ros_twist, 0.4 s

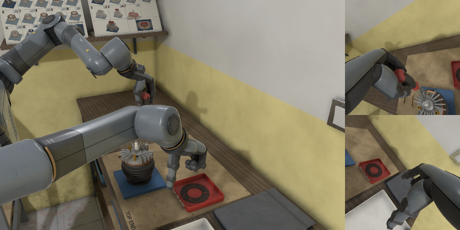R 517 -340 283, 0 1 -100, 94 35 0, 71, tips 17 -13 122, 29 105 124, 6 43 74, -13 40 66. L 549 17 349, -1 -1 -100, -84 -54 1, 32, tips 17 -23 123, 26 -71 124, 6 -72 124, -13 -40 67. Base. Camera 223 -862 738, 40 81 -43, 89 -45 -2

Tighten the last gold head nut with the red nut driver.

right_twist: {linear: {x: 0.000, y: 0.000, z: 0.000}, angular: {x: 0.00, y: 0.00, z: 0.00}}
right_gripper: {position: 0.071}
right_thumb: {thumb_x: 0.000, thumb_y: 0.000, thumb_z: 0.000}
right_index: {index_x: 0.000, index_y: 0.000, index_z: 0.000}
right_middle: {middle_x: 0.000, middle_y: 0.000, middle_z: 0.000}
right_ring: {ring_x: 0.000, ring_y: 0.000, ring_z: 0.000}
left_twist: {linear: {x: 0.001, y: 0.000, z: 0.000}, angular: {x: 0.01, y: -0.01, z: -0.17}}
left_gripper: {position: 0.011}
left_thumb: {thumb_x: 0.004, thumb_y: -0.022, thumb_z: -0.007}
left_index: {index_x: 0.001, index_y: 0.003, index_z: -0.002}
left_middle: {middle_x: 0.000, middle_y: 0.000, middle_z: -0.002}
left_ring: {ring_x: 0.000, ring_y: 0.000, ring_z: -0.008}
cmd_vel: {linear: {x: 0.000, y: 0.000}, angular: {z: -0.002}}
